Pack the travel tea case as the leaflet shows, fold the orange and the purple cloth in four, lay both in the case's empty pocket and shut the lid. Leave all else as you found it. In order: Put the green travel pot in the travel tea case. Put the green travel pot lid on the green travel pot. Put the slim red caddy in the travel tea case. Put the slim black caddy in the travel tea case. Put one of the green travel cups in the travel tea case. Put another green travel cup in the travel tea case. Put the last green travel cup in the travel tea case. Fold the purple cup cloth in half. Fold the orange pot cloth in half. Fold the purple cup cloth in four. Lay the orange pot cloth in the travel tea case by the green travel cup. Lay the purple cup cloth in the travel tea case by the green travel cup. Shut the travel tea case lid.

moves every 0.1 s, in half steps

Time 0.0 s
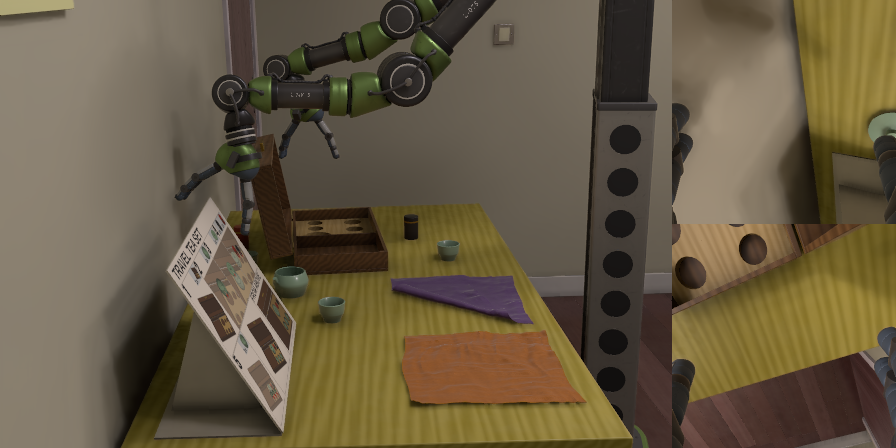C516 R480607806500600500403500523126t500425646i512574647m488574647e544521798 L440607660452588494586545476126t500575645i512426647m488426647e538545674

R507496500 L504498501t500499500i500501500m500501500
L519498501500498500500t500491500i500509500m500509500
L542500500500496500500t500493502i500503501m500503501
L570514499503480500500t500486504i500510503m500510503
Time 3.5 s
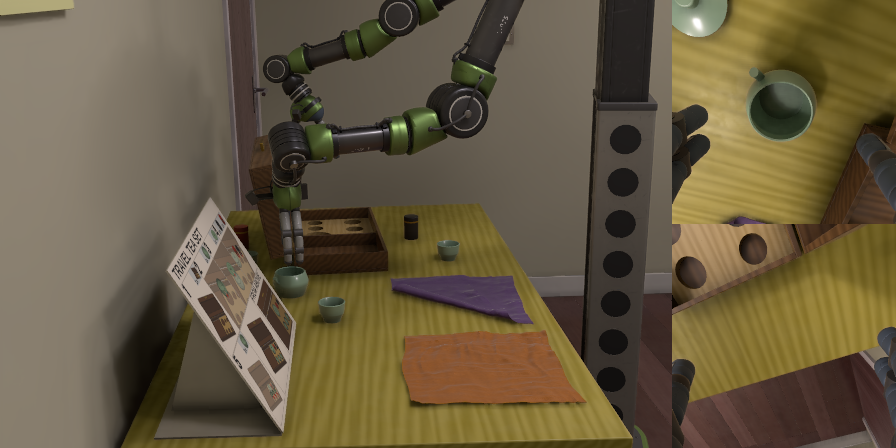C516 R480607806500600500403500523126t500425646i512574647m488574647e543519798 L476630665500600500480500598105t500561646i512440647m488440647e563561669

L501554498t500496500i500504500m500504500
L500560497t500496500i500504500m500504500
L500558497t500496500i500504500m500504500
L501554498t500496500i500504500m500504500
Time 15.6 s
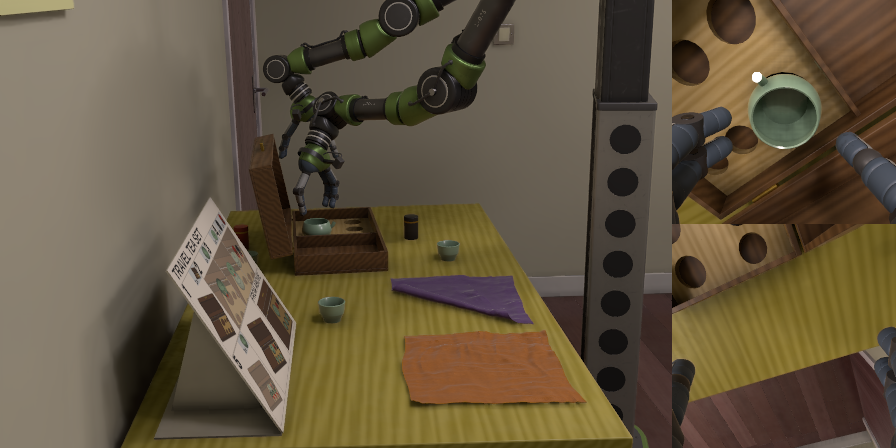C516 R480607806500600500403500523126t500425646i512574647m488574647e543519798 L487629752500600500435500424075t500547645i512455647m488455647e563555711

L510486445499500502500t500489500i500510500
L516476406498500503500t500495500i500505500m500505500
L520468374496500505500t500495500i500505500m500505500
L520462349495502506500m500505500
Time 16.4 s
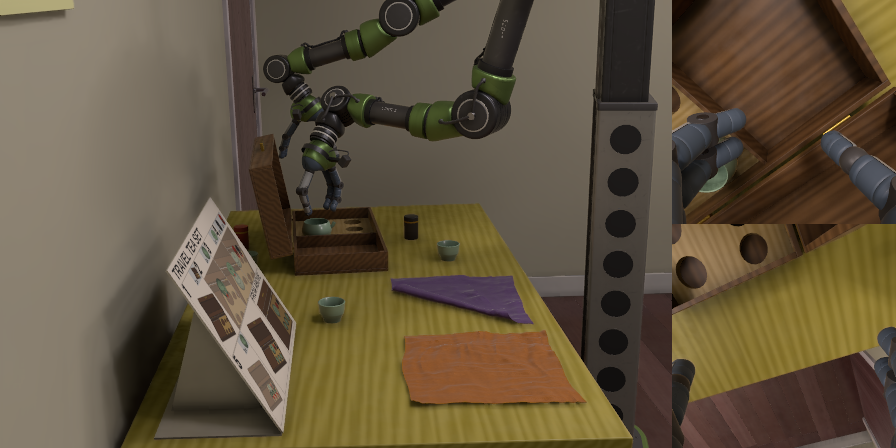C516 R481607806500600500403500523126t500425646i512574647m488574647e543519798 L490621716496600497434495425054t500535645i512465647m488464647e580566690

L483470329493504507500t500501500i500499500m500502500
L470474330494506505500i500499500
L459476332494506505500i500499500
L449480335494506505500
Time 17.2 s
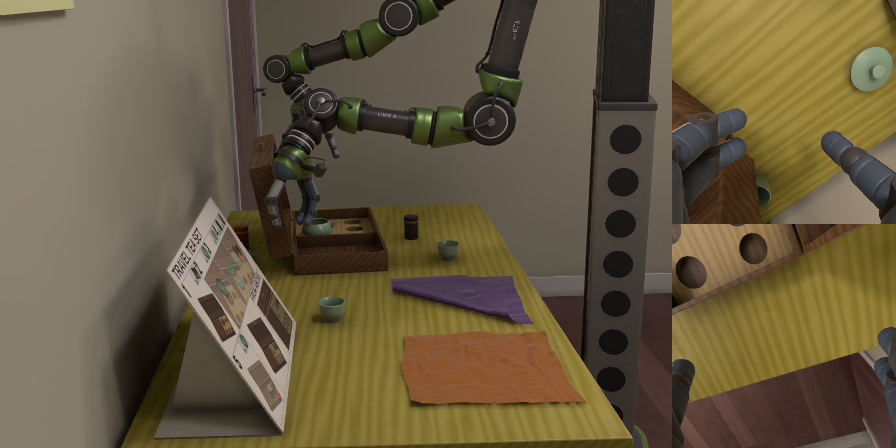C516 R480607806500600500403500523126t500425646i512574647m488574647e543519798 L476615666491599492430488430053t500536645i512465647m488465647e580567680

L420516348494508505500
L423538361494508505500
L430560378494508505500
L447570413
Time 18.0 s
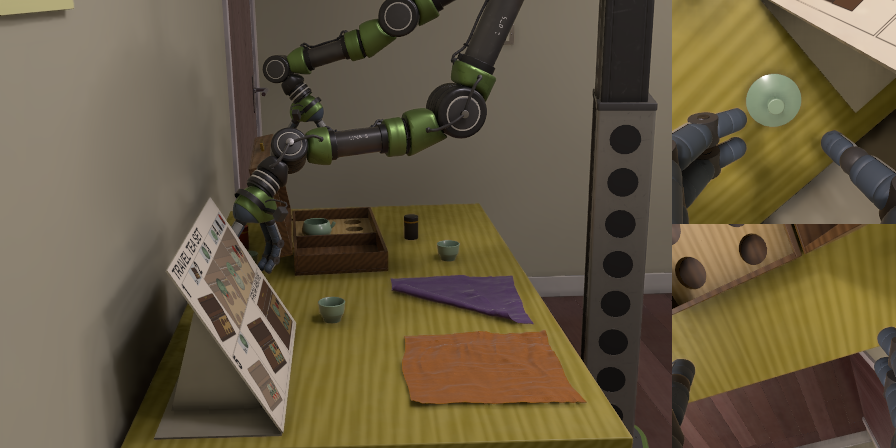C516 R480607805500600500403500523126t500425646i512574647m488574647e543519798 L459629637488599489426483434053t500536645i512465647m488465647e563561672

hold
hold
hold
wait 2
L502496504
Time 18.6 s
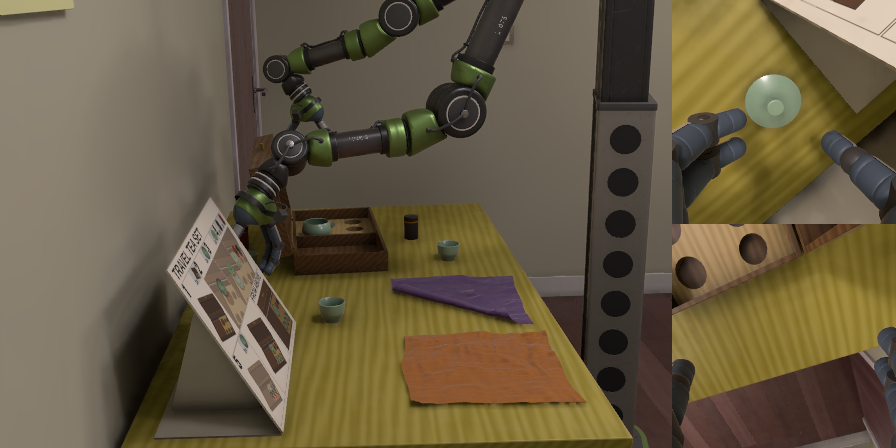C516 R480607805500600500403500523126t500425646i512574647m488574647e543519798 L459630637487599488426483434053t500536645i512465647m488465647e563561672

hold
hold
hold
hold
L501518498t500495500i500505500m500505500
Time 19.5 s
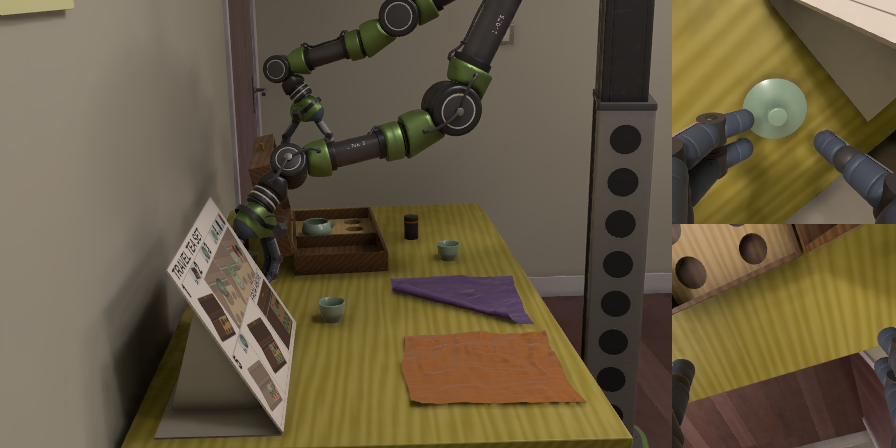C516 R480607805500600500403500523126t500425646i512574647m488574647e543519798 L459637637487599488427483434041t500530645i512471647m488471647e561560671

L500552497t500495500i500505500m500505500
L500548497t500495500i500505500m500505500
L498542499t500495500i500505500m500505500
L501530498t500495500i500505500m500505500
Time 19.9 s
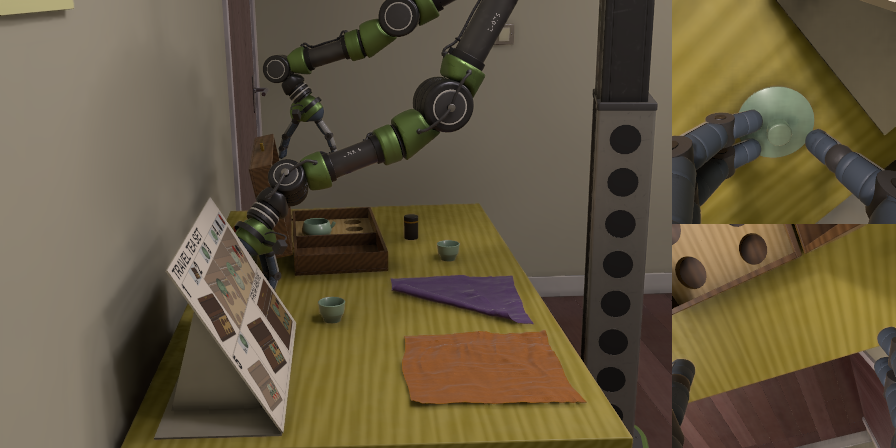C516 R480607805500600500403500523126t500425646i512574647m488574647e543519798 L458645637488599488427483434029t500524645i512477647m488477647e556558670

L503516500t500495500i500505500m500505500
Lt500495500i500505500m500505500
Lt500495500i500504500m500504500
L504504501t500498500i500504500m500504500
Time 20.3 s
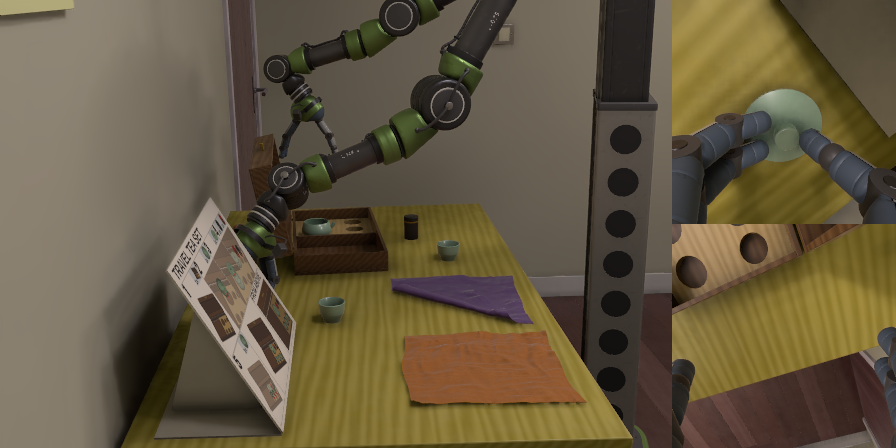C516 R481607806500600500403500523126t500425646i512574647m488574647e543519798 L458646637487599489426483434020t500520646i512483646m488483646e555557670

Lt500501500i500504501
Li500504501m500504501
Li500504501
Lt500499500i500504501m500504501
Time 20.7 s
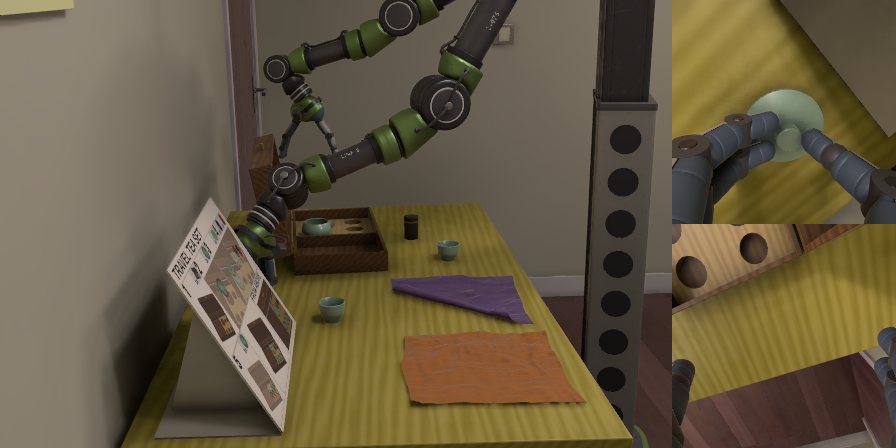C516 R481607806500600500403500523126t500425646i512574647m488574647e543519798 L458646637487598488426483434017t500521646i512488646m488487646e555557670

Li500504500m500504500
Li500504500m500504500
Li500505500m500504500
R504496495500502503500 L506500499m500504500
R488498479505514511500 L506482499i500504500
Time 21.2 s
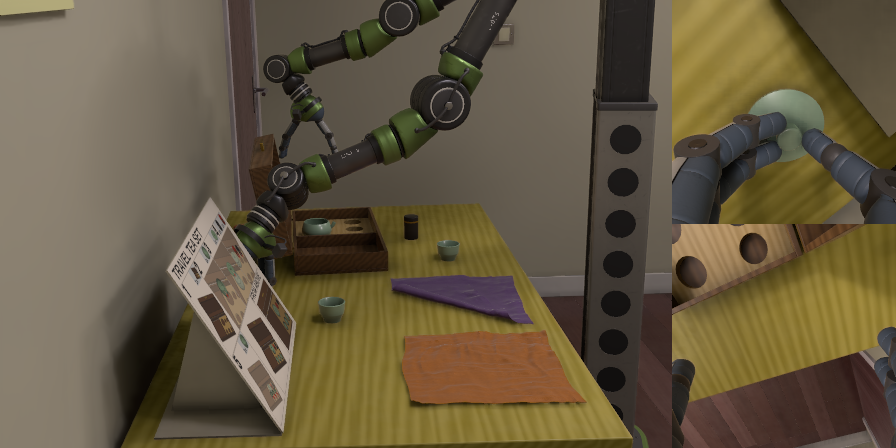C516 R480607806500600500403500523126t500425646i512574647m488574647e543519798 L458646637487598488426483434012t500522646i512493646m488492646e555557670

R470494456508530523500 L506458502t500495498i500501499m500501499
R449482426512556531500 L511422508t500489496i500504497m500504497
R436464404513580537500 L520392524t500485494i500508495m500508496
R437438400505602531500 L541378552i500509496m500509496
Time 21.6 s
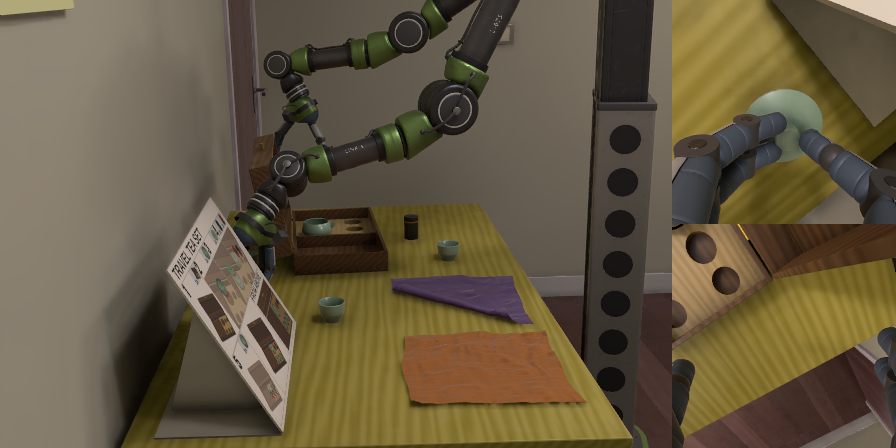C516 R473605797488599507411486544126t500425646i512574647m488574647e550530793 L459638637487598488427483434010t500519645i512493646m488492646e561560671

R449414404495614521500 L561378583t500488496
R467386412481616513500 L578392613i500509496
R484368417471608506500 L587408632m500510496
R492362405472588504500 L591424647
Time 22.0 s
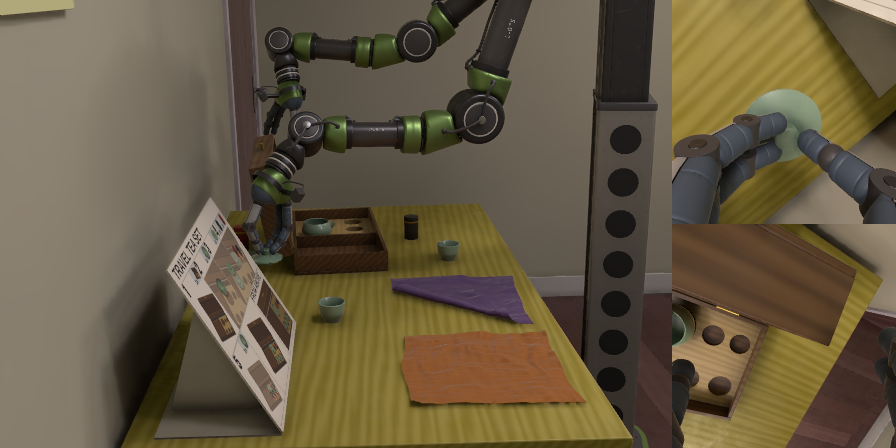C516 R466591783484598511452482586126t500425646i512574647m488574647e553535789 L468621651487598488427482435009t500518645i512493646m488492646e575566677

R492368391479564505500 L588438655
R478392373487546508500 L582450663
R462420364493534510500 L573460669
R455450378495526511500 L559472674
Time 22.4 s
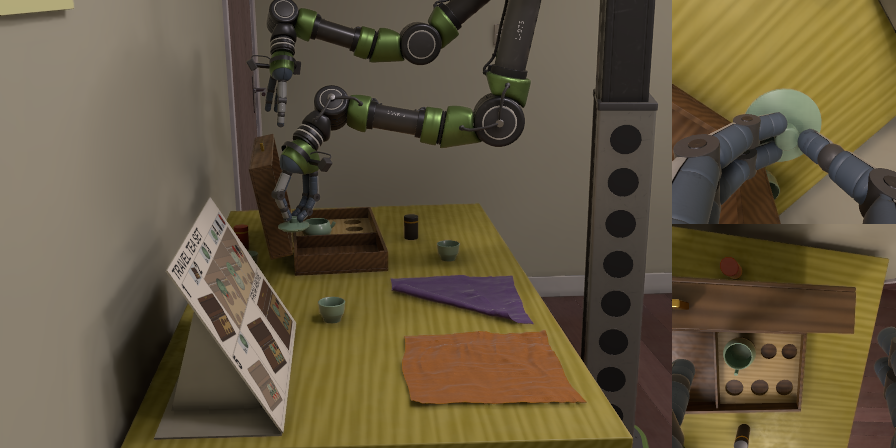C516 R463573765483598507481489598126t500425646i512574647m488574647e553535783 L481612675487598488427482435009t500519645i512493646m488492646e586568681

R457472402496520512500 L546482679
R470488439 L532494684
R485494469 L522500688
L512508691
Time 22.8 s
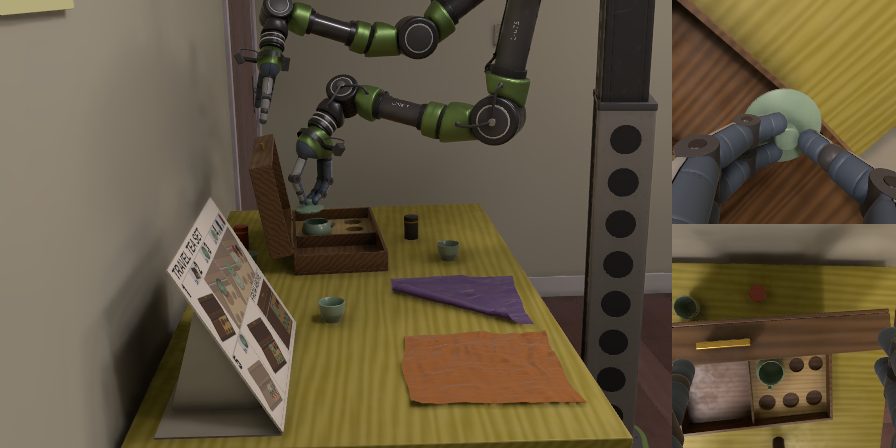C516 R457570753479598508490490599126t500425646i512574647m488574647e551531777 L486611702487598488427482434009t500519645i512493646m488492646e586568685

L506512690
L502518689
L499524682
L499544672
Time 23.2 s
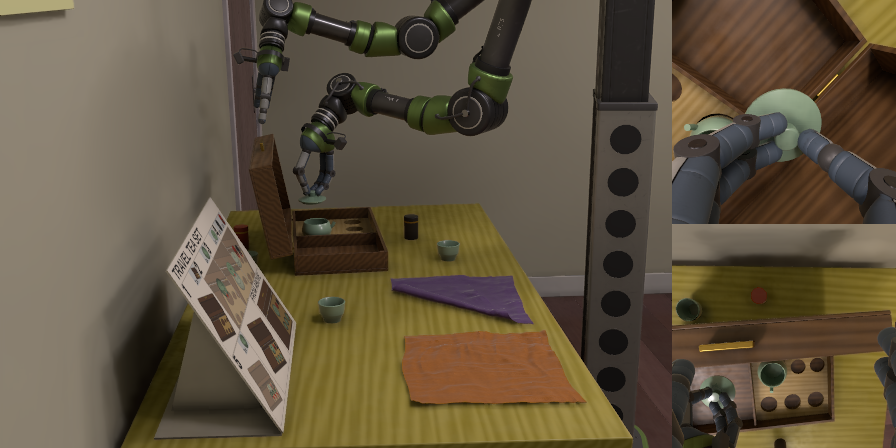C516 R457570753479597508490490599126t500425646i512574647m488574647e551531777 L486613730487598488427482434009t500519645i512493646m488492646e576564697

L500564653
L501576612
L504576570
L504556532
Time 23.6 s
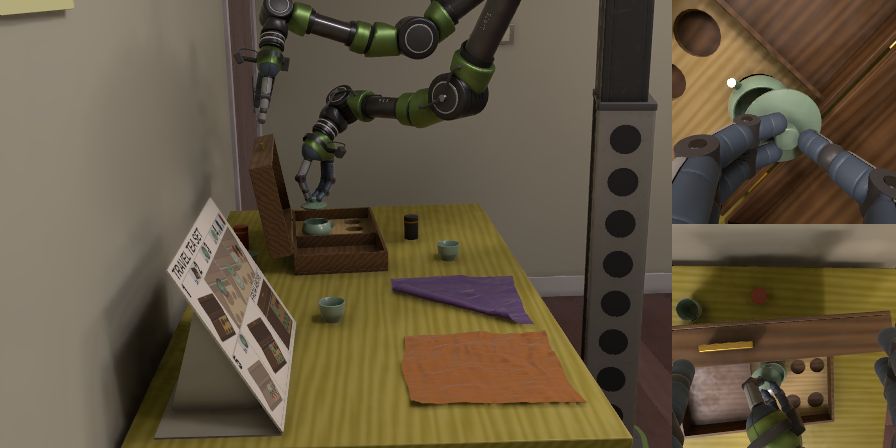C516 R457570753479597508490490599126t500425646i512574647m488574647e551531777 L486624750487598488427482434009t500519645i512493646m488492646e568558709

hold
hold
hold
hold
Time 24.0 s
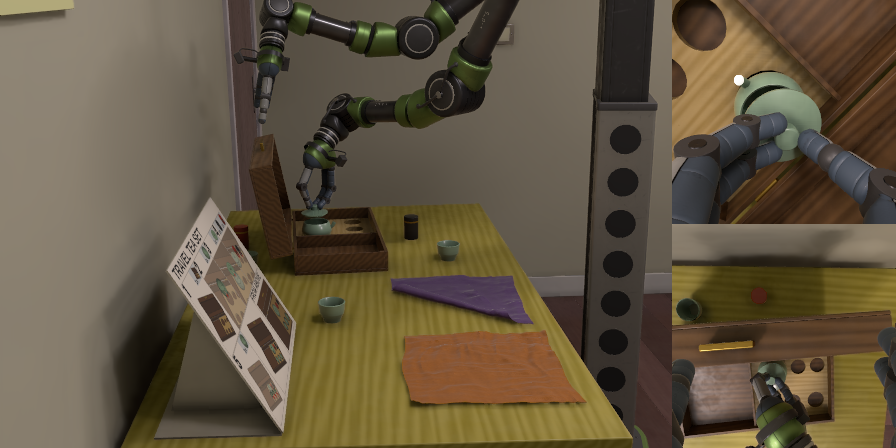C516 R457570753479597508490490599126t500425646i512574647m488574647e551532777 L486628751487598488427483434009t500519645i512493646m488492646e567557711

hold
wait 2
R504496501 L501498498
hold
Lt500490497i500510496
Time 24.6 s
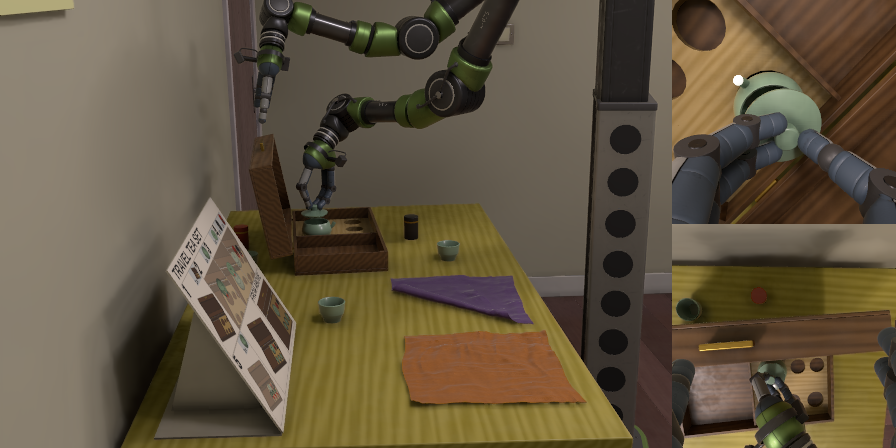C516 R457569753479597508490490599126t500425646i512574647m488574647e551532777 L486628751487599488427483434009t500519645i512493646m488492646e567557711

hold
hold
L505512504
L510526507
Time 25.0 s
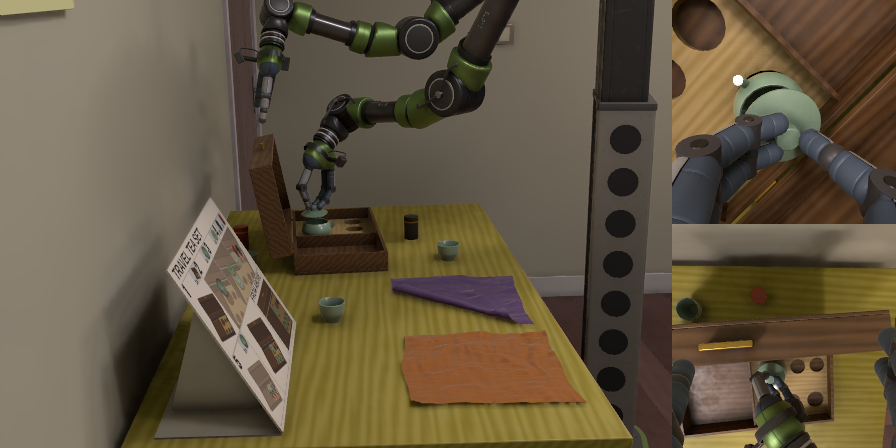C516 R457569753479597508490490599126t500425646i512574647m488574647e551532777 L486629752487599488427483434009t500519645i512494646m488493646e567557711

L510536507
L508534503
L504524501
hold
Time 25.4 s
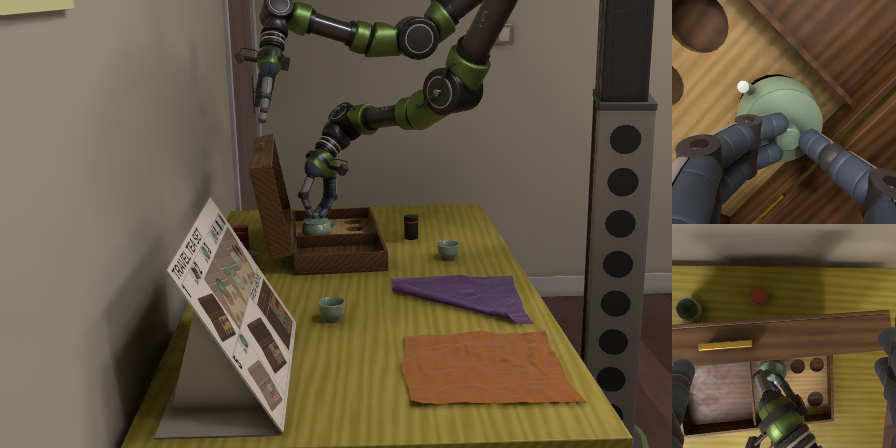C516 R457569753479597508490490599126t500425646i512574647m488574647e551532777 L487634752487598488427483434009t500519645i512494646m488493646e567556712

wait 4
Lt500494498i500504498m500505498
Lt500501500i500501500m500501500
Lt500502500i500498500m500498500
Lt500502500i500497500m500497500
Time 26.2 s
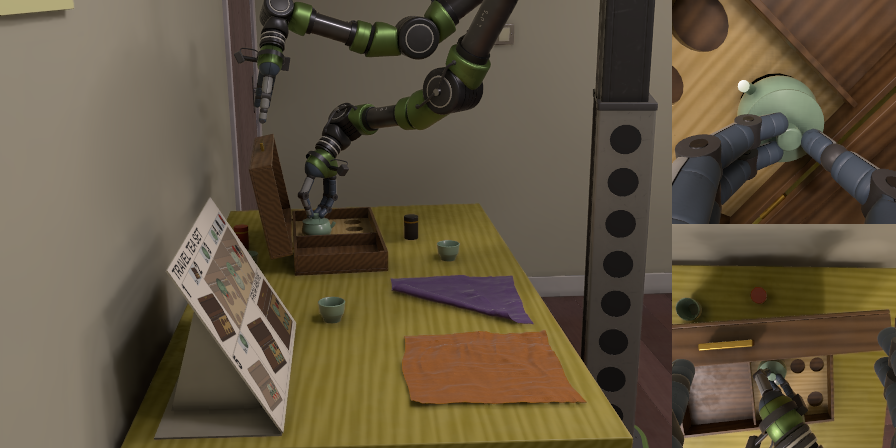C516 R457569753479597508490490599126t500425646i512574647m488574647e551532777 L487634752487598488427483434012t500522646i512494645m488492645e566556713

Lt500503500i500496500m500495500
Lt500502500
Li500496501
Lt500499500i500495502m500496502
L504492498t500496500m500496502
L503476500t500495500i500495502
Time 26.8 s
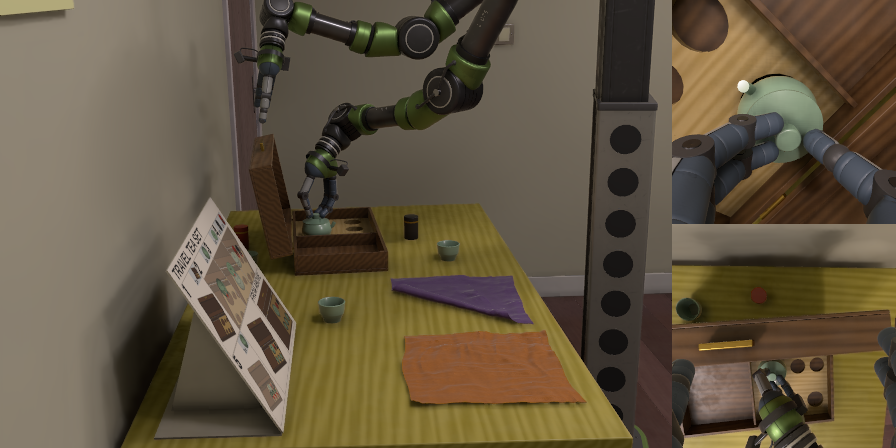C516 R457569753479597508490490599126t500425646i512574647m488574647e551532777 L487633752487599488427483434016t500522646i512490646m488489646e566556712

L503456500m500496501
L501434498i500494500m500494500
L503426500i500494500
L504430498
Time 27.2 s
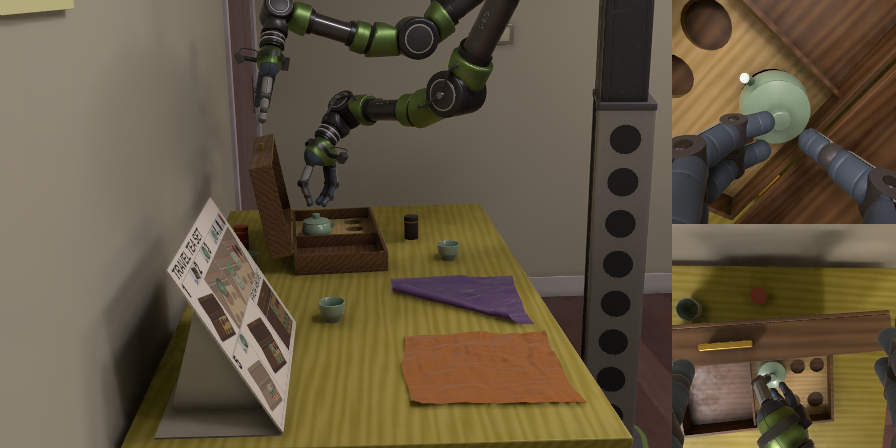C516 R457569753479597507490490599126t500425646i512574647m488574647e551532777 L487625752487599488427483434019t500519646i512484647m488483646e568557711

L503444500
hold
hold
hold
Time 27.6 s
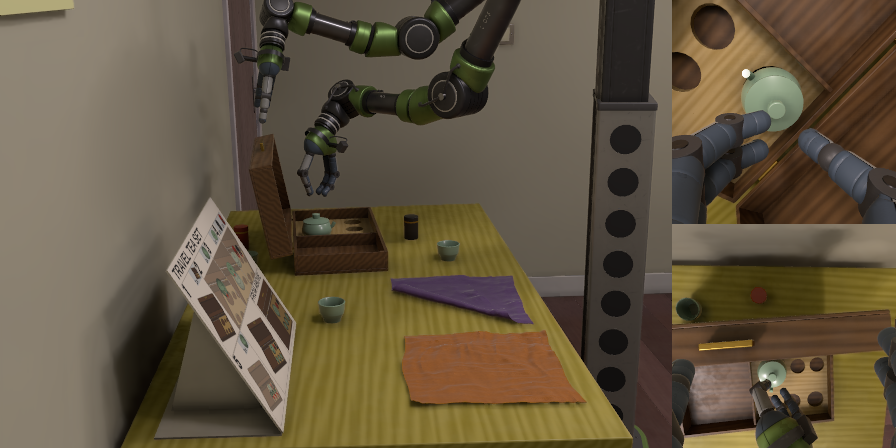C516 R457569753479597508490490599126t500425646i512574647m488574647e551532777 L487619752487599488426483434020t500519646i512482647m488482646e569558710

hold
hold
R514504525500508497500t500508500i500492500m500492500 L500488473503514500500t500509500i500491500m500492501
R527510554498516496500t500512500i500488500m500488500 L499474447506530499500t500517500i500483500m500483501
R547522596496526492500t500511500i500489500m500489500 L499444416510550497500t500523500i500477500m500477500
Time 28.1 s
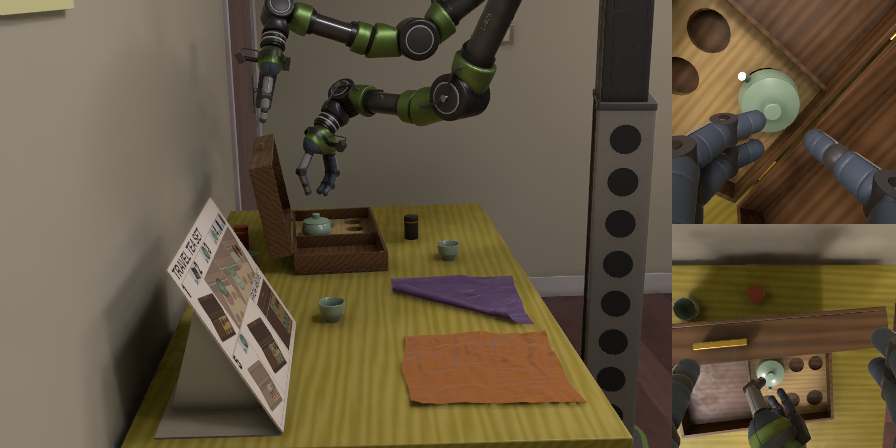C516 R458570756480598508493490599118t500432646i512567647m488567647e552533778 L487618750487599490423484438033t500526646i512476647m488476647e571560707

R565532626495534489500t500510499i500490499m500490499 L504410402508566496500
R577542647494540488500t500511500i500489500m500489500 L511374407506572495500
R584550657494544488500t500511500i500489500m500489500 L517348421502572497500
R587556659494544491500t500512500i500488500m500488500 L522336442500568497500
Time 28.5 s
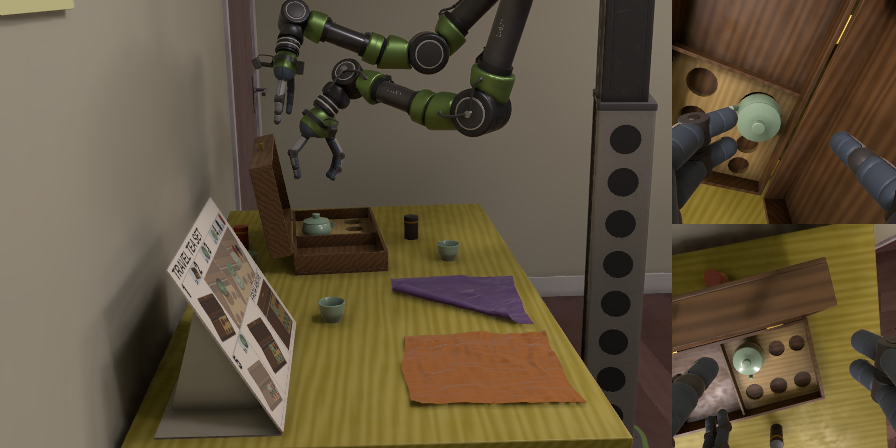C516 R468576775487599508511493599091t500445646i512554647m488554647e561543787 L488603736489599499406489467067t500543646i512459647m488458646e580566694

R587562659494546491500t500507500i500497500m500497500 L526336457497560498500
R588566658494546491500t500507500i500495500m500495500 L525358469497550498500
R590568656493546493500t500502500 L519388477497538498500
R592570653493546493500t500504500i500496500m500496500 L513430485497526498500
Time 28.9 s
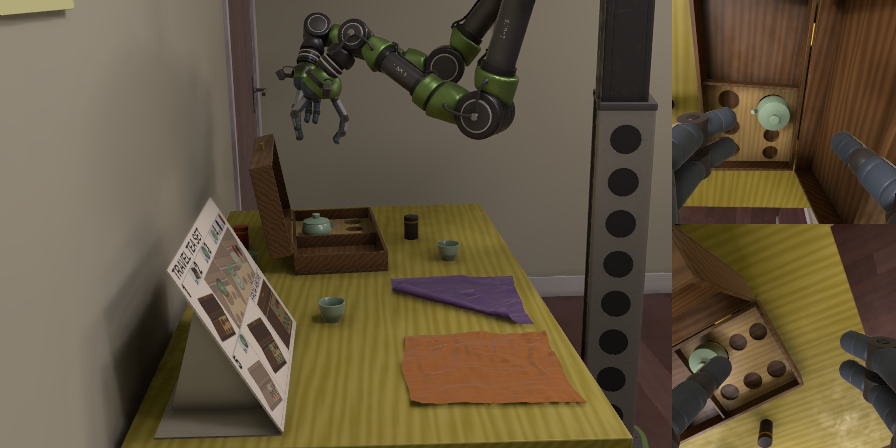C516 R481585800493600507534496594076t500453646i512547647m488547647e573552797 L491580731490599501401490495068t500543646i512458647m488458646e580566691

R593570651495546494500t500504500i500497500m500497500 L509462491498514499500
R591572650494546495500t500517498i500488499m500488499
R591572650494546495500t500504500i500497500m500497500
R591572647494544495500t500497500i500501500m500501500
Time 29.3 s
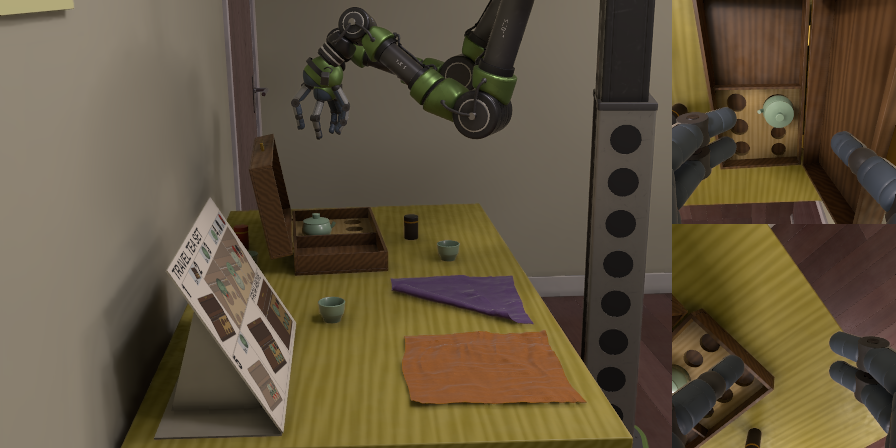C516 R494596823497600504555498583058t500464645i512539646m488539646e585558803 L492576730490600501400490501068t500543646i512458647m488458646e579566691

R588570640494542495500i500504500m500504500
R577560619495536496500
R560546595497530498500
R539530558
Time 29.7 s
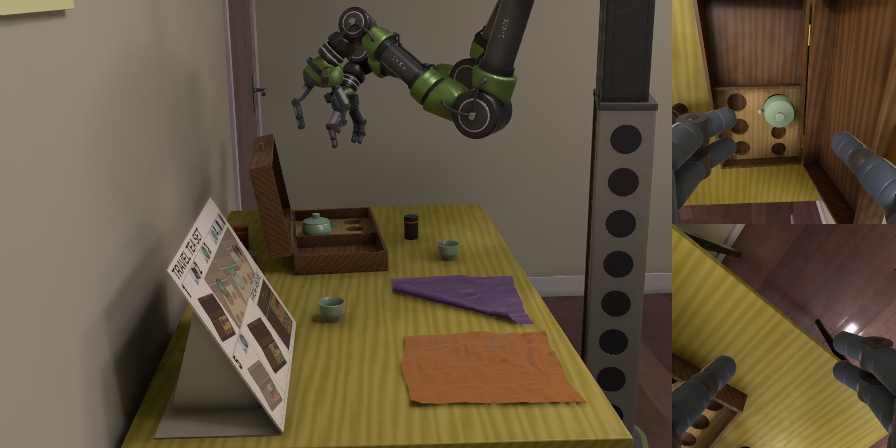C516 R506606842499600500571500570070t500456646i512543647m488543647e592560808 L492576730490600501400490501068t500543646i512458647m488458646e579566691

R522514531498510499500
hold
R503500502500502500500
hold
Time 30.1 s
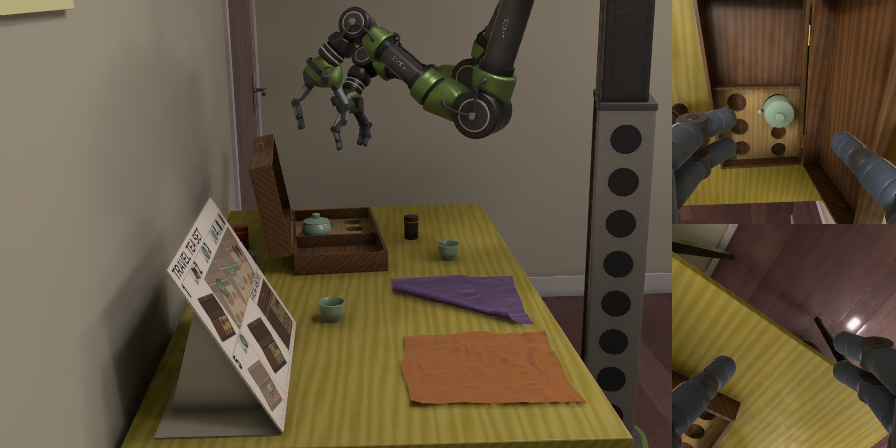C516 R509608846500600500574500567070t500456646i512543647m488543647e593560809 L492576730490600501400490501068t500543646i512458647m488458646e579566691

hold
R502498497 B501500501
B507503506
B519509515
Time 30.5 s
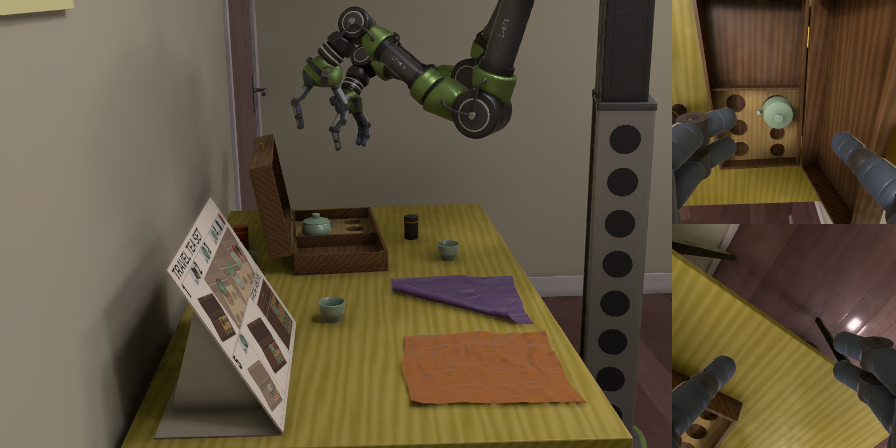C516 R507608845500600500573501568070t500456646i512543647m488543647e592560809 L491575729490599501401490500068t500543646i512458647m488458646e579566691

B532516526
B541520534
B545523538
L492504494 B544522537
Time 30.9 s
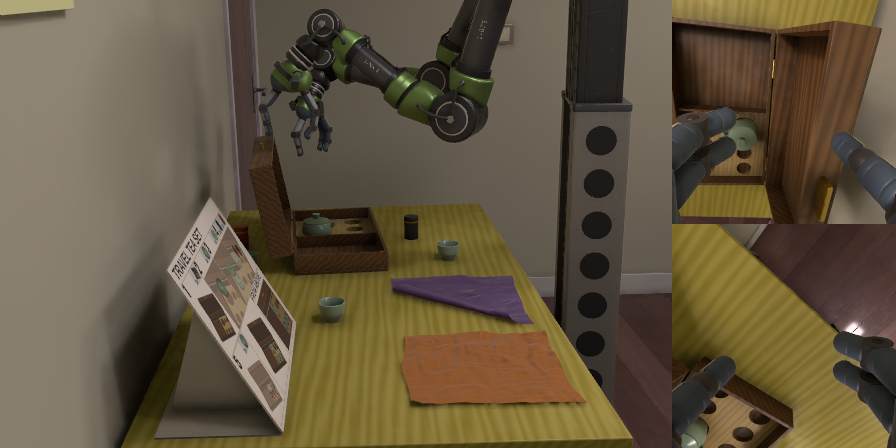C516 R477609827500600500567500575070t500456646i512543647m488543647e568560801 L472576710490600500401490490068t500543646i512458647m488458646e566566682

B538519531
B526513522
B512506511
hold
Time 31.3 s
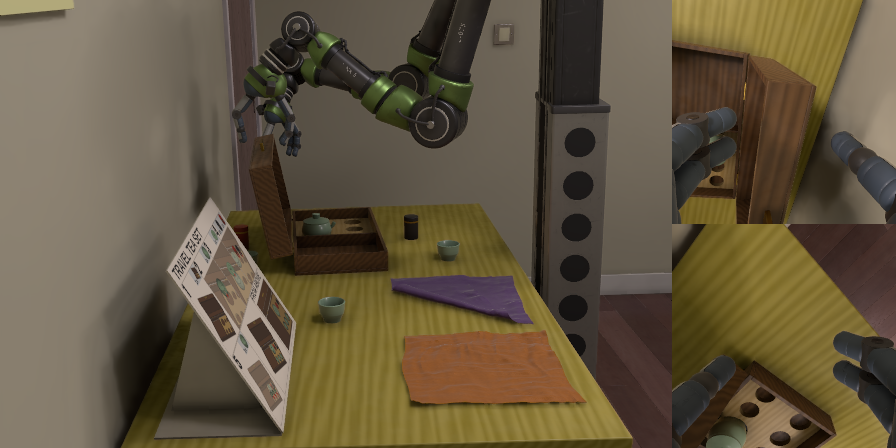C516 R461608815500600500563500578070t500456646i512543647m488543647e552561793 L463576698491600500402491485068t500543646i512458647m488458646e557566675

hold
hold
hold
hold
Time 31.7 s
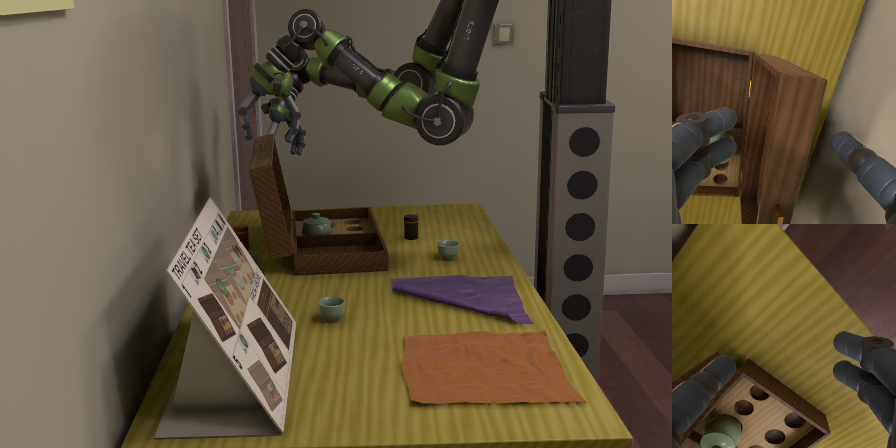C516 R463608817500600500563500578070t500456646i512543647m488543647e552560793 L465576700490599499402490485068t500543646i512458647m488458646e557566675

hold
hold
hold
hold
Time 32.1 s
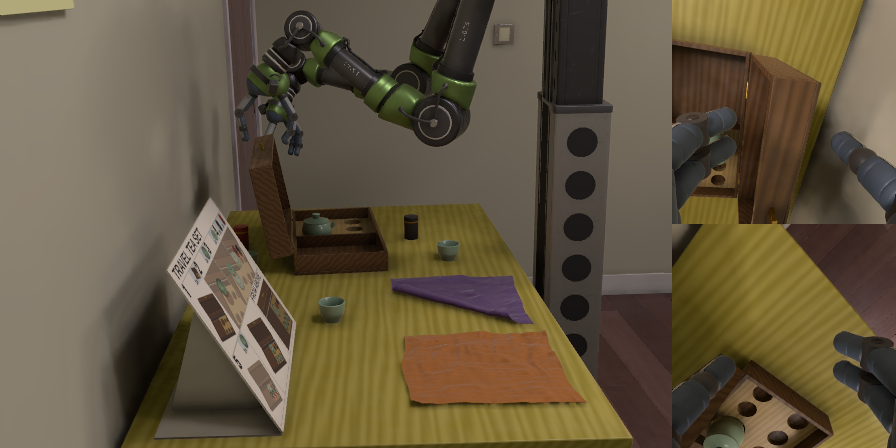C516 R462608817500600500563500578070t500456646i512543647m488543647e551560793 L464576699490600499402490485068t500543646i512458647m488458646e556566675

hold
hold
hold
hold
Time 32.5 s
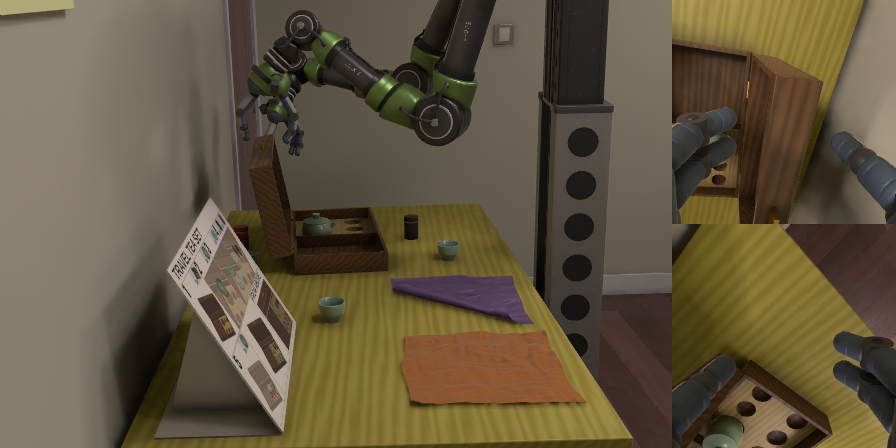C516 R462608817500600500563500578070t500456646i512543647m488543647e551560793 L464576699490600499402490485068t500543646i512458647m488458646e556566675

L499518494500506500500
L496536492498512499500
L494558491500514497500
L491568491500512497500
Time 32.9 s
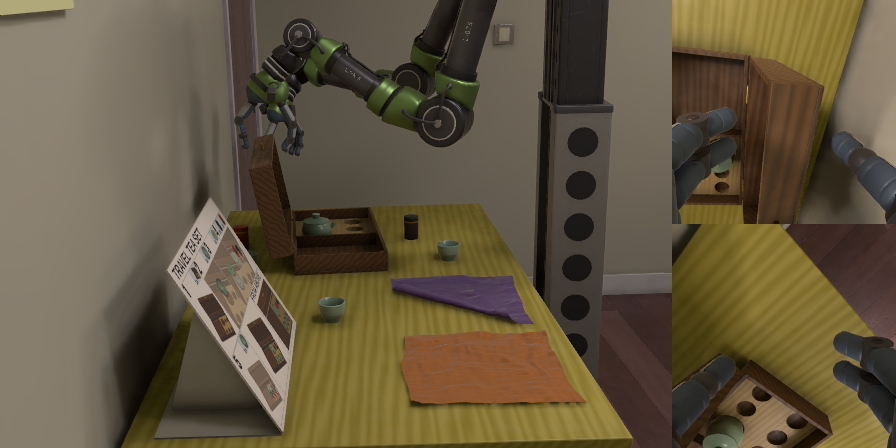C516 R463608817500600500563500578070t500456646i512543647m488543647e551560793 L463581699491600499401491490068t500543646i512458647m488458646e558566674

L490574493500508500500
L494572495
L495568496
L497558498
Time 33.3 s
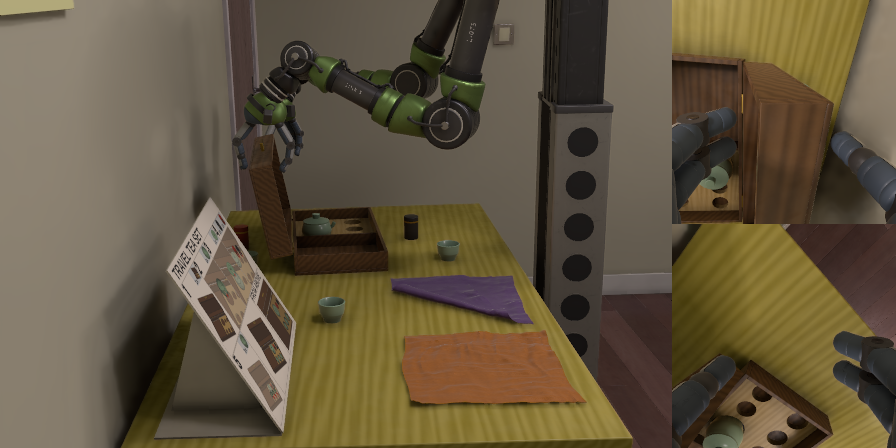C516 R462608817500600500563500578070t500456646i512543647m488543647e551560793 L462592698491600499401491493068t500543646i512458647m488458646e561567673

L498540499
hold
hold
hold
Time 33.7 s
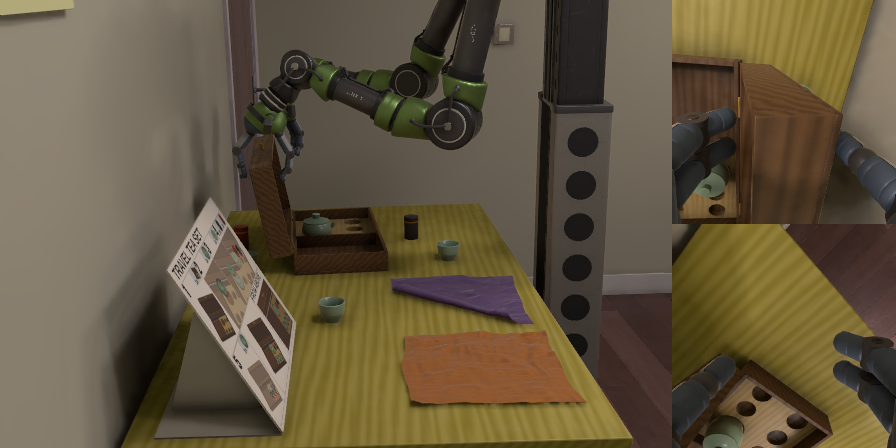C516 R462608817500600500563500578070t500456646i512543647m488543647e551560793 L461596698491600499401491493068t500543646i512458647m488458646e562567672

hold
hold
L524496500499500509500t500495500i500505500m500505500
L546492501499500519500
L571488504498500530500t500498500i500501500m500501500
